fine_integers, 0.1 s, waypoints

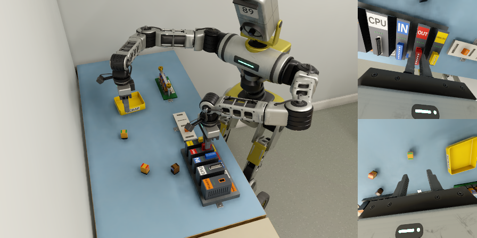R 511 -315 1022, 0 0 -100, -54 -84 0, 48. L 420 46 963, 0 0 -100, -53 -85 0, 13. Base. Camera 1132 519 1883, -55 -48 -68, -66 75 0
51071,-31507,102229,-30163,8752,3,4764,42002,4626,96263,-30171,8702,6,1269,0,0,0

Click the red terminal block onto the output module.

51105,-31508,102270,-30182,8749,29,4764,42002,4626,94063,-30236,8720,7,0,-4,0,-7
